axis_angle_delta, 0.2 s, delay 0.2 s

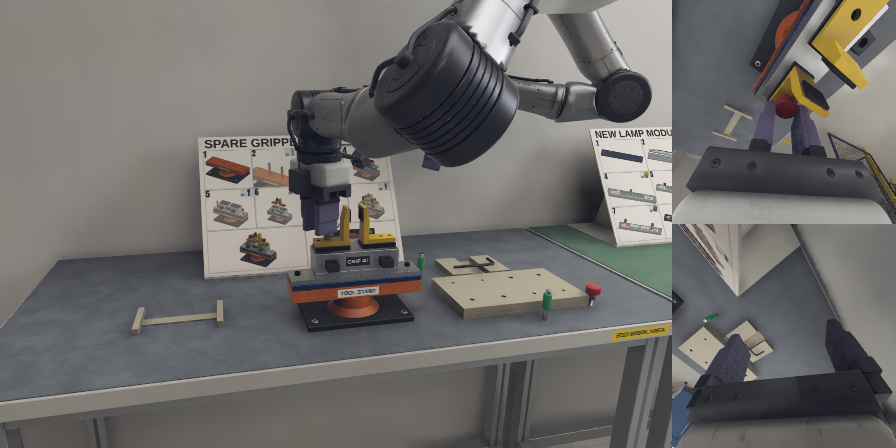R 189 -233 209, 23 0 -97, 0 -100 0, 94. L 357 168 163, 0 0 -100, -75 66 0, 23. Base. Camera 179 923 392, 19 -94 -28, -98 -20 0

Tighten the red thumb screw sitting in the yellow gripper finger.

right position: 0.0 0.0 0.0
left position: 0.4 -1.1 0.0; rotation: 0.00 0.00 -1.00 52.3; gripper: 0.0
base: 0.0 0.0 0.0
